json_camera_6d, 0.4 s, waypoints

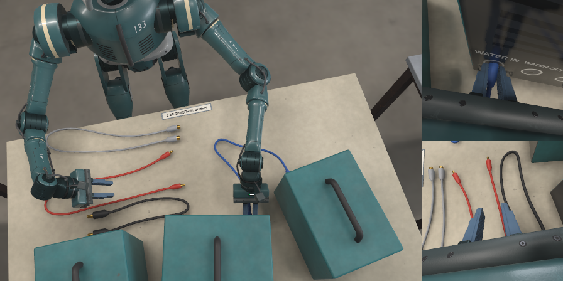R -333 160 1220, 70 13 70, 19 91 -36, 30. L 128 256 1229, 2 91 41, -100 1 2, 16. Base. Camera 1323, -2 -36 -93
{"right": {"position": [-0.333, 0.160, 1.220], "rotation": [0.685, -0.385, -0.618, 0.192, 0.914, -0.356], "gripper": 0.030}, "left": {"position": [0.128, 0.256, 1.229], "rotation": [-0.016, 0.412, -0.911, -1.000, 0.011, 0.022], "gripper": 0.016}, "base": [0.000, 0.000, 0.000]}

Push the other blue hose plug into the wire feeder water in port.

{"right": {"position": [-0.333, 0.162, 1.221], "rotation": [0.685, -0.383, -0.619, 0.192, 0.915, -0.354], "gripper": 0.030}, "left": {"position": [0.129, 0.258, 1.228], "rotation": [-0.015, 0.396, -0.918, -1.000, 0.015, 0.023], "gripper": 0.000}, "base": [0.000, 0.000, -0.001]}
